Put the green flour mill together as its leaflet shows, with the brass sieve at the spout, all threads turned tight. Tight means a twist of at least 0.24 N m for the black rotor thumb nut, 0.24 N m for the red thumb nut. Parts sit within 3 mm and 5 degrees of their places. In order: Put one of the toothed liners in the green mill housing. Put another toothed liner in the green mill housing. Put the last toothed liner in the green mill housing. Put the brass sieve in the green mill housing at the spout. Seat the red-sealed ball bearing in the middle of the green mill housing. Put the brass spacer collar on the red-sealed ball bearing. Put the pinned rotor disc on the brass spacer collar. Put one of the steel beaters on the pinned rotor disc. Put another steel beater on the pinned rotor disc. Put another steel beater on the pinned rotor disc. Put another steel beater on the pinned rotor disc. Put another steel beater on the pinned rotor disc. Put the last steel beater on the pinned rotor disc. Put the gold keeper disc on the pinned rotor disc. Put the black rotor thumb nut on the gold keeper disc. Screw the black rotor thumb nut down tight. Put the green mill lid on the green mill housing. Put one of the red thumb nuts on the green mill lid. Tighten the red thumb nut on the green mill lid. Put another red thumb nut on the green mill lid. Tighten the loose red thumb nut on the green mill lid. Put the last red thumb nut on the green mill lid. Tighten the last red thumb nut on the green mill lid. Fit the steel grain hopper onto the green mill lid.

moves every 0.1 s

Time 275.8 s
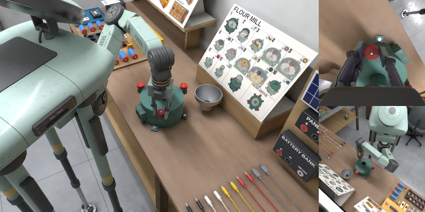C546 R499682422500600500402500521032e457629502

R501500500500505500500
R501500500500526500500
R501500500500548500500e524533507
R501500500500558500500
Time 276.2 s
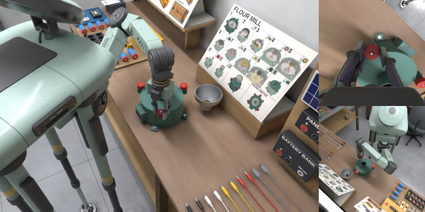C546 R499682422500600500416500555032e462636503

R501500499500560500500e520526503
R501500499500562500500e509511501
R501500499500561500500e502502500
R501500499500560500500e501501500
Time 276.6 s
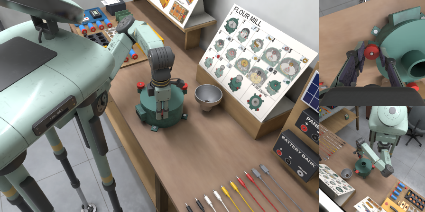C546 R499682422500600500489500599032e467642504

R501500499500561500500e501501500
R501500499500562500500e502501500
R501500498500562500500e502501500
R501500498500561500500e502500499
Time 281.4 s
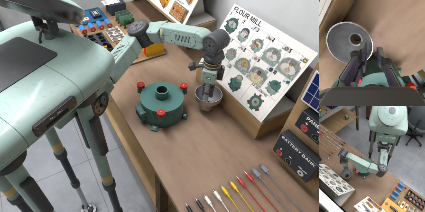C546 R545680441500600500465500406021e479643498

R500508501
R500516501
R500520501500500499500
R500518500500500499479
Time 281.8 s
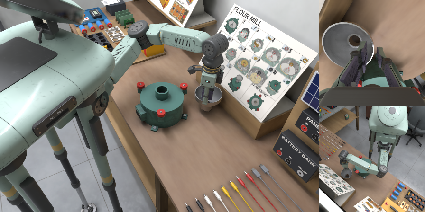C546 R546685442500600500465500406021e479646499

R500511500
R500504500
hold
hold
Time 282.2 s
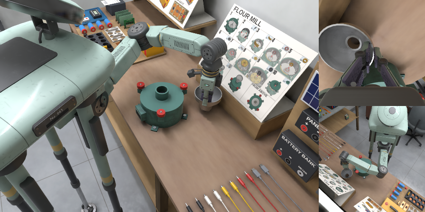C546 R545688442501600500465500406007e479647500

hold
R500498500
R500493500
R499484499
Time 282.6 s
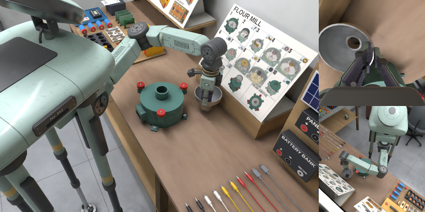C546 R545687442500600500465500406007e479647499

R492471498
R483460496
R473455493
R467456492
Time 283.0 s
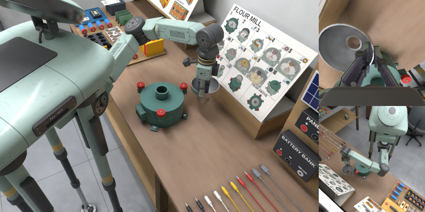C546 R540674440501600500465500406007e475639499

R464457492
R462456490
R463458490
R462462490
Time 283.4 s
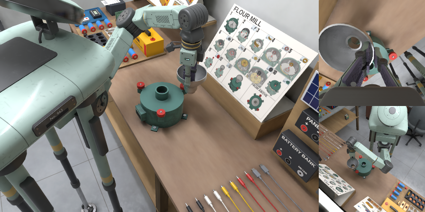C546 R523653436501600500465500406007e468630498

R460476491e481484500
R463494491e482493504
R475507494e488501505
R490512498e496506505
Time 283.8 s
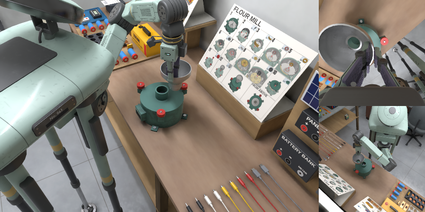C546 R508648432501600500465501406007e461627499

R497509499e500504503
R499503500500500501500e500501501
R500500500e500499499
hold
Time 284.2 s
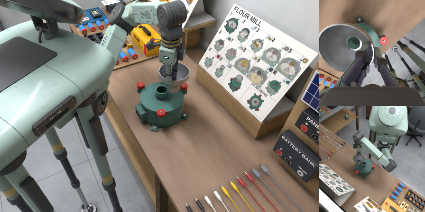C546 R508651432500600500465500406007e461628500

R499500500
R495501502
R489501504
R481502507501500500500
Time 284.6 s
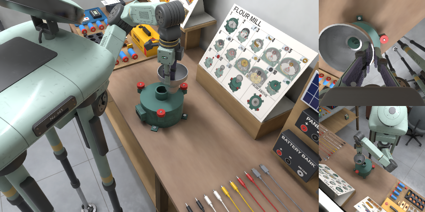C546 R505651433500600500465500406007e459629501

R476503509
R479503508501500500500
R486502506
R493502503
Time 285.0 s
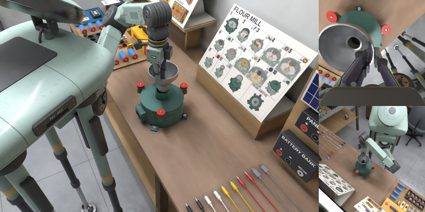C546 R497653436501600501465501406007e453632504

R498503501
R500504500
R500506499e497501502
R500508500e497502502
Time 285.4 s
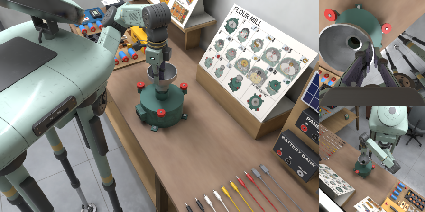C546 R496655436500600501465501406007e453632505

R500509500e498504503
R500506500e500503501
Re501501500
hold
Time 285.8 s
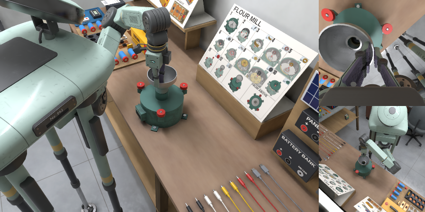C546 R496657436500600501465501406007e452634506

hold
R500500500500500500515
hold
hold
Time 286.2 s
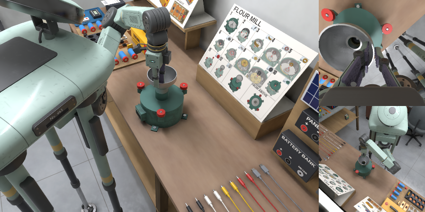C546 R496657436500600501465501406016e453634506

hold
hold
hold
R500499500
R500492500
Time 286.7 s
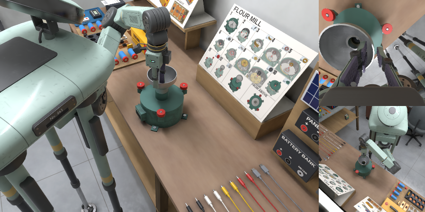C546 R496657437500600501465501406022e453634506

R499483499500500500538
R494476497
R485473494e493483493
R469480487e485483495
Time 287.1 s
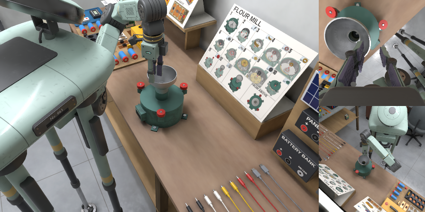C546 R492647435500600501465501406040e452629503

R454488480e480485496
R447494478e478487497
R450495480e480489496
R462496484e486491496
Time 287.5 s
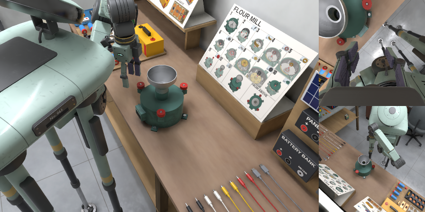C546 R471643426501600501465502406060e443623502

R476498490e492495498
R489499495
hold
hold
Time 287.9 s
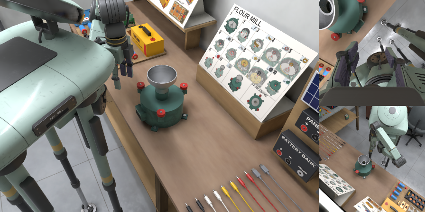C546 R466643424500600501465501406060e441621501

hold
hold
hold
hold
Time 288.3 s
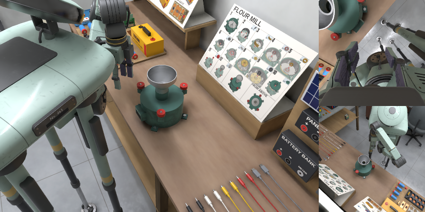C546 R466643424500600501465501406060e441621501

hold
hold
hold
hold
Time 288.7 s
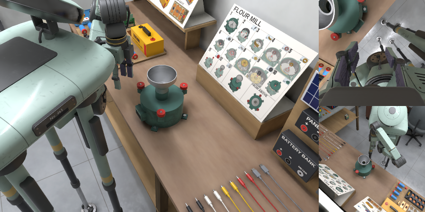C546 R466643424500600501465501406060e441621501

done
